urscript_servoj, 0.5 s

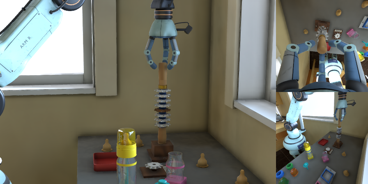R joints -18 26 57 -3 88 138, 534 164 1101, 0 0 -100, -50 -87 0, 43, tips 0 -30 147, 25 15 146, -25 14 146. Torso joints 200. Camera 77 -1182 1261, 26 95 -18, 96 -27 0
servoj([-0.3134, 0.4466, 0.9865, -0.0549, 1.5373, 2.4011])
rq_move(179)
set_thumb([0.000, -0.030, 0.147])
set_index([0.025, 0.015, 0.146])
set_middle([-0.025, 0.014, 0.146])
set_torso([0.200])

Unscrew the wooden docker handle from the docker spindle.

servoj([-0.3113, 0.4443, 1.0245, -0.0529, 1.5022, 2.8346])
rq_move(177)
set_index([0.026, 0.015, 0.147])
set_middle([-0.026, 0.015, 0.147])
